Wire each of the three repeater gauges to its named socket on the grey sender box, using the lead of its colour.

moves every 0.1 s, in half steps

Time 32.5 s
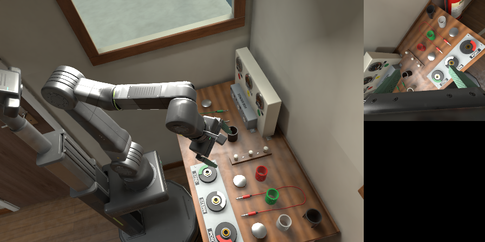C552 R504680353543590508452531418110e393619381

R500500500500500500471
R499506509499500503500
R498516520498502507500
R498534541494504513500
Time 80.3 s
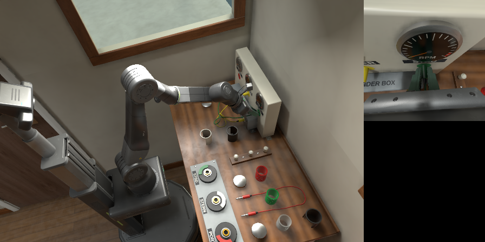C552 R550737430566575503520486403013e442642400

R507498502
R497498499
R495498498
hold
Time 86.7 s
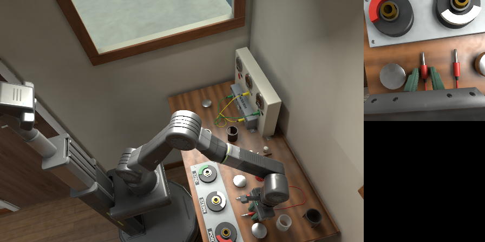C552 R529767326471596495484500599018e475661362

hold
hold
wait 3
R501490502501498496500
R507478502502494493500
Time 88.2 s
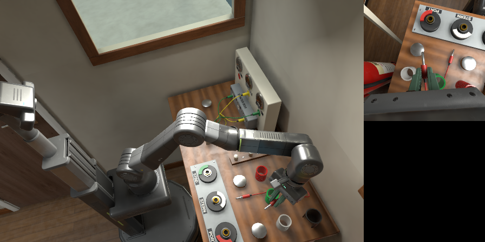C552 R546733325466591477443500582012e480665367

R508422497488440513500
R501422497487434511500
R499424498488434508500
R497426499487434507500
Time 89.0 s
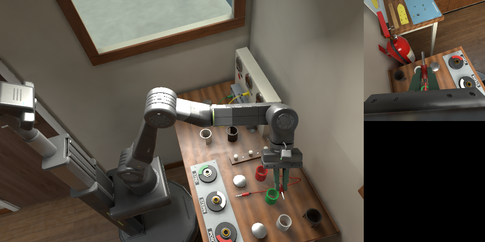C552 R546699324499578438400500501012e459648376

R474404516480456498500
R467400520480462497500
R464400523480464497500
R464400525481464494500
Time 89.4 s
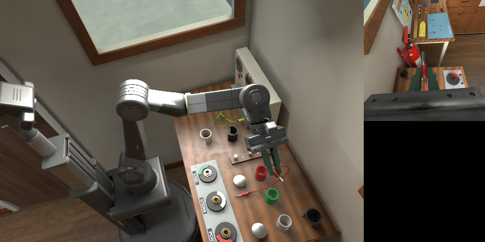C552 R540680328518569430403500474012e439639379

R471402521483464493500
R477406519487462494500
R484412514490462495500
R491414512492462494500
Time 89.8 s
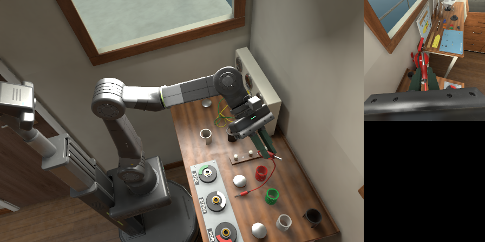C552 R535657333544560433416500445012e422635380

R496416512494462494500
R496418512494462496500
R496418512496462495500
R498416511495464493500
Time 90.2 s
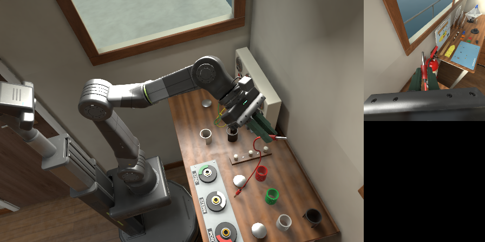C552 R535639335564555446435500424012e412634379

R497410510496470495500
R498406507499478496500
R501406504499488498500
R501408502
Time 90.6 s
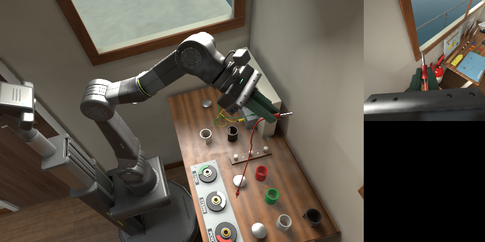C552 R535619336572553455447500415012e414634379

R501428502
R498454501
R498478501
hold
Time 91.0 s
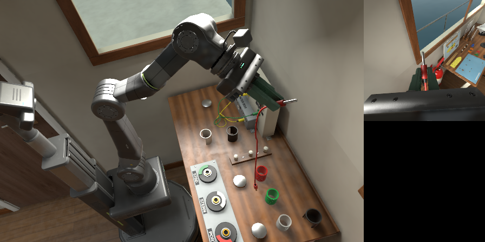C552 R535610337572553455447500415012e422635379

hold
hold
hold
hold
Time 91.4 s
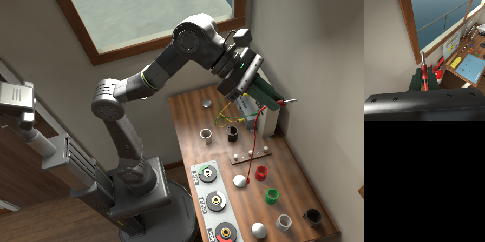C552 R535610337572553455447500416012e422635379

hold
R497500499
hold
hold
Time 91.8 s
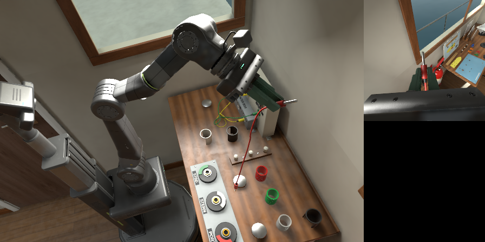C552 R535611336572553455447500415012e422635379

hold
hold
hold
hold
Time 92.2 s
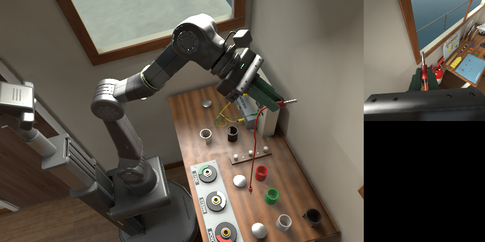C552 R535611336572553455447500416012e422635379

hold
hold
hold
hold
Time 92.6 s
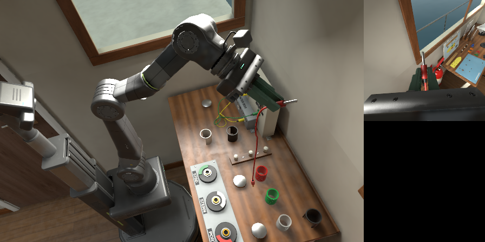C552 R535611336572553455447500416012e422635379

hold
hold
hold
hold
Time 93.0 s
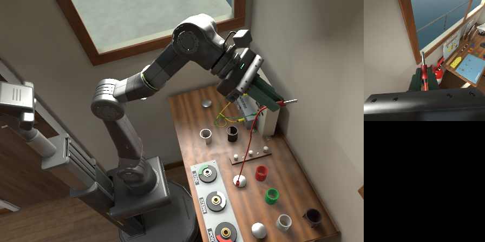C552 R535611336572553455447500416012e422635379

hold
hold
hold
hold
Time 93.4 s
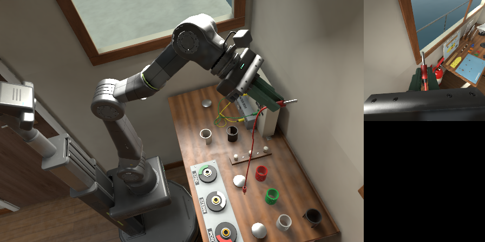C552 R535611336572553455447500416012e422635379

hold
hold
hold
hold
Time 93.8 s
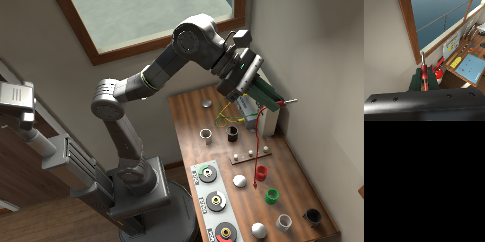C552 R535611336572553455447500416012e422635379

hold
hold
hold
hold
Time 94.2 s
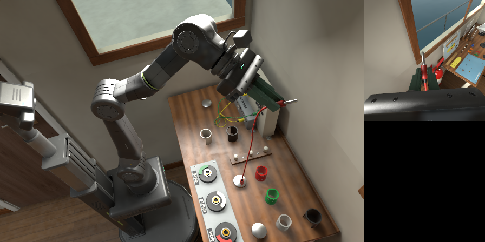C552 R535611336572553455447500416012e422635379

hold
hold
hold
hold
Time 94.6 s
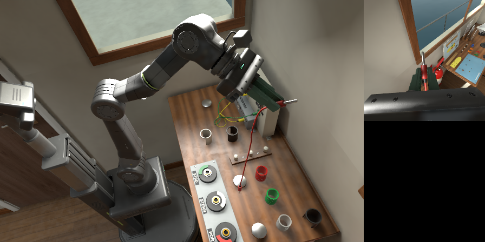C552 R535611336572553455447500416012e422635379

hold
hold
hold
hold
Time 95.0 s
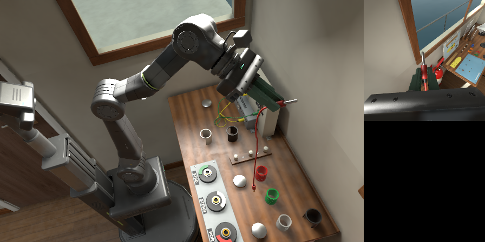C552 R535611336572553455447500416012e422635379

hold
hold
hold
hold
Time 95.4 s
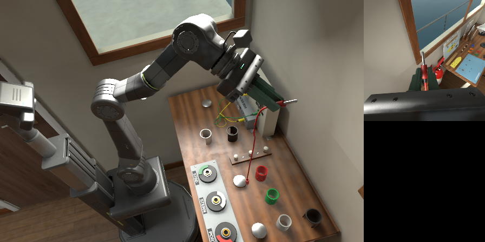C552 R535611336572553455447500416012e422635379

hold
hold
hold
hold
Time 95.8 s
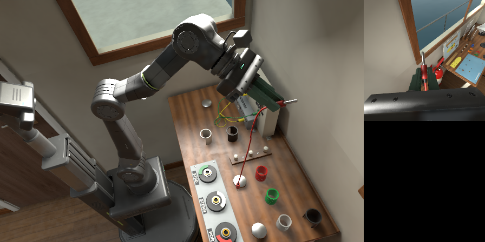C552 R535611336572553455447500416012e422635379

hold
hold
hold
hold
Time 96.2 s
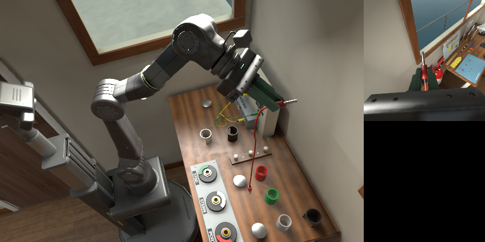C552 R535611336572553455447500416012e422635379

hold
hold
hold
hold
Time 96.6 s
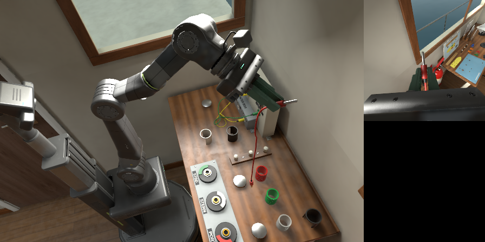C552 R535611336572553455447500416012e422635379

hold
hold
hold
hold
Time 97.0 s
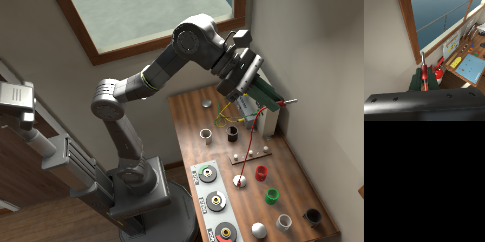C552 R535611336572553455447500416012e422635379

hold
hold
hold
hold
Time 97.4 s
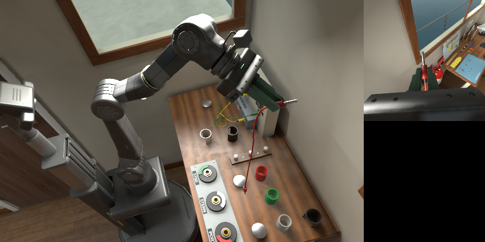C552 R535611336572553455447500416012e422635379

hold
hold
hold
hold
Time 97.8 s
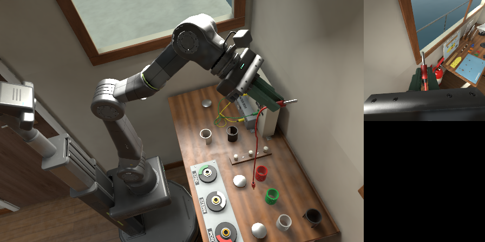C552 R535611336572553455447500416012e422635379

hold
hold
hold
hold
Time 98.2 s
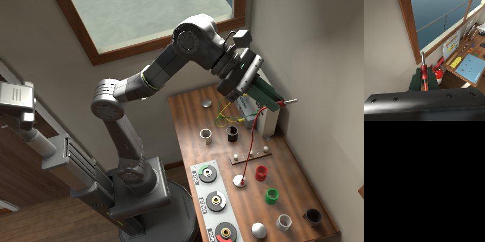C552 R535611336572553455447500416012e422635379

hold
hold
hold
hold
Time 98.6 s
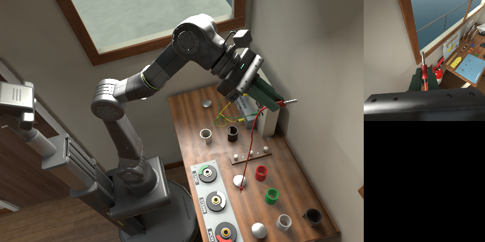C552 R535611336572553455447500416012e422635379

hold
hold
hold
R494498513500496500500
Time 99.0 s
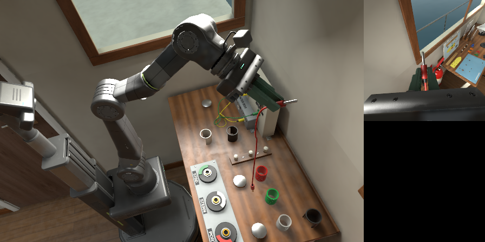C552 R535611337572553455447500415012e422635379

R488498527500494500500
R481498549500490500500
R477500567500488500500
R472498578500486500500
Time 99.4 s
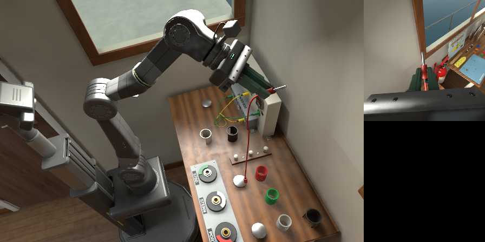C552 R531611348575553460453500411012e416634380

R471498580500484500500
R471500580500484500500
R472500582500484500500
R472500582502484499500
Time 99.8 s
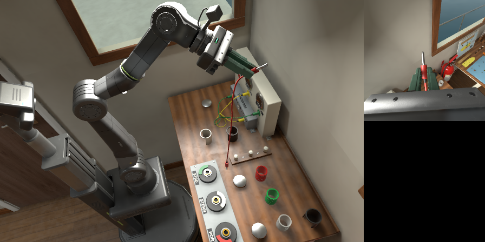C552 R525610366579553469464500407012e406634379

R474500581502484499500
R473500580500484500500
R474500581501484502500
R472498582501484502500
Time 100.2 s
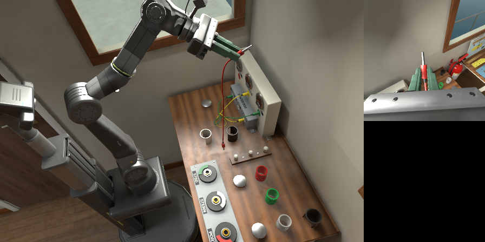C552 R520611382582553478474500403012e401634377

R474500581500484500500
R474500581500484500500
R473500580502484499500
R473500580502482499500
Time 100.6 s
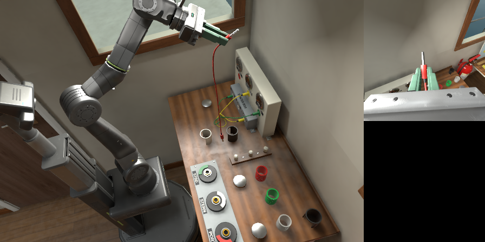C552 R514611402584553489487500401012e400634375

R473500580500482500500
R474500581501484502500
R474500581501484502500
R474500581500484500500
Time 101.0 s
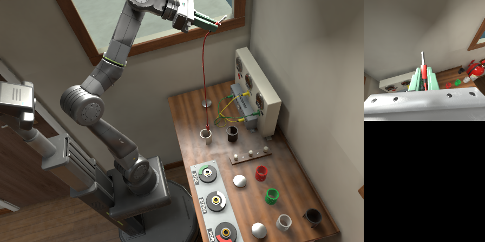C552 R508610420585553499499500400012e401634375

R473498580500484500500
R473500580500484500500
R474500581500484500500
R474500581502484499500
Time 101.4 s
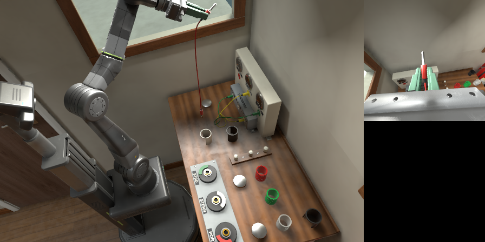C552 R503610436584553508509499400012e404634378

R474502577502484499500
R477516567501486502500
R481532553499490504500
R484556533498494507500
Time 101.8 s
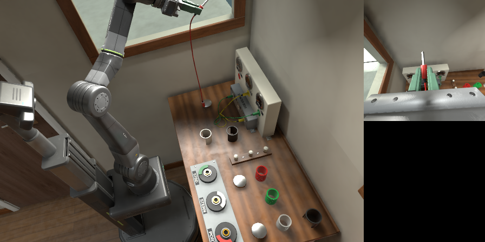C552 R497616452582554516520500402012e406634380

R489576517498498511500
R487586511498498511500
R483590512498498511500
R471586521498500513500
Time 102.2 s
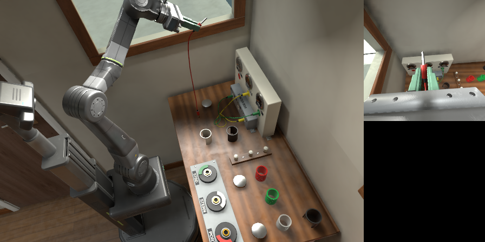C552 R494635455577561516521500402012e403634376

R458584532498500513500
R447582542496500514500
R442580546497500516500
R440580547497500516500
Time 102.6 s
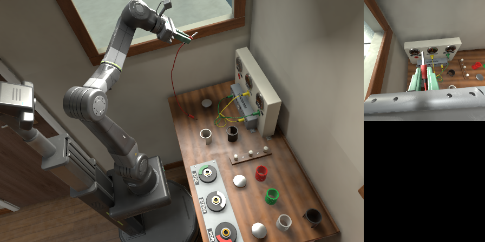C552 R482653465570569515520500402012e404634376

R440580547496500514500
R438580547496500514500
R440580547497500516500
R442578546499500515500
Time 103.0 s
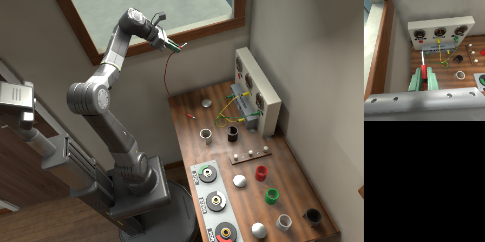C552 R469670476563577513520500402012e405634381

R448578544499500515500
R473578537496498514500
R504576528496498514500
R538572518498500513500
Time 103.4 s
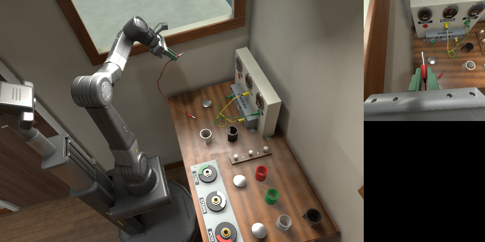C552 R465688484555583511521500402012e406634389

R565570511498500513500
R579570508498500511500
R581570507498500511500
R579570508498500511500
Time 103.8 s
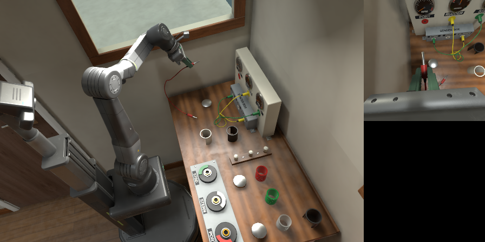C552 R480701486547588510520500402012e411636400

R579568508498500511500
R579568506498500511500
R579568506498500511500
R579568508498500511500
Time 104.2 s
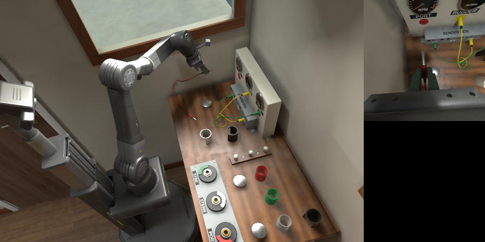C552 R500719488538592507520500402012e422640412

R579570508498500511500
R579568506500500511500
R579564506500500511500
R573552508498500507500
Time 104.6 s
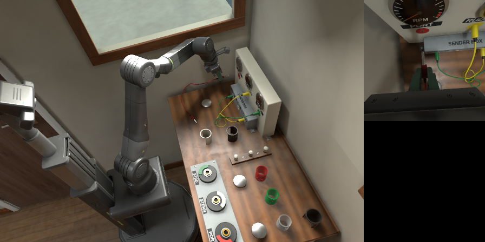C552 R517734490529595506520500402012e436648424

R565538509499500503500
R544520506
R526506501
R511498500
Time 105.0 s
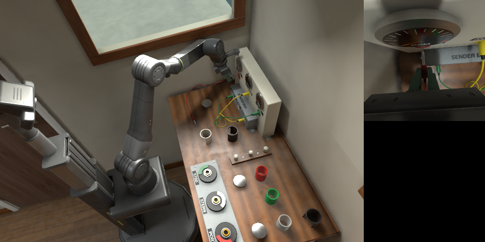C552 R526738492529596506520500402012e444654429

hold
hold
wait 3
R499496496
hold
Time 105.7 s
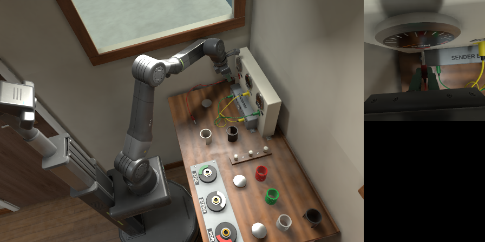C552 R527738492529596506520500402012e444654429

hold
R499498496
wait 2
R504498499
R511496500
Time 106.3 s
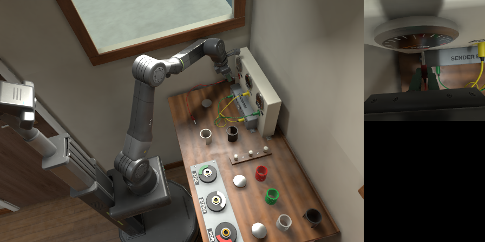C552 R527738492529596506520500402012e444655429

R520498502
R524498502
R529498505
R534498505
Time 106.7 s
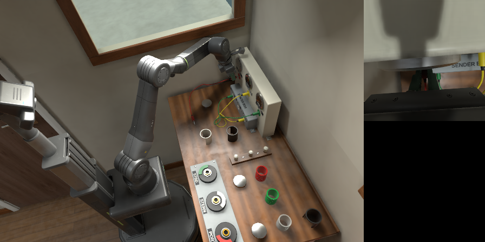C552 R533738493528596506520500402012e448657431

R537498504
R538498506
R534500505
hold
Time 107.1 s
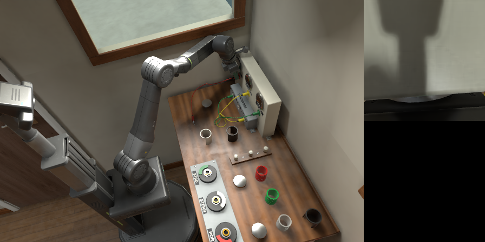C552 R536738493527596505520499402012e451661434

hold
hold
R506498500
R497498497
R494498496
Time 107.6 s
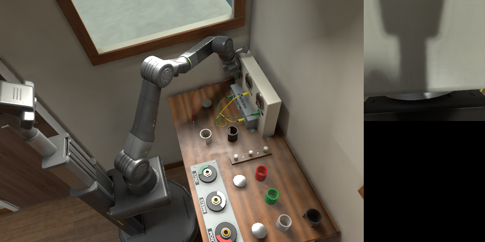C552 R536738493528596506520500402012e451660433

hold
hold
R498498494500500500515
hold
hold
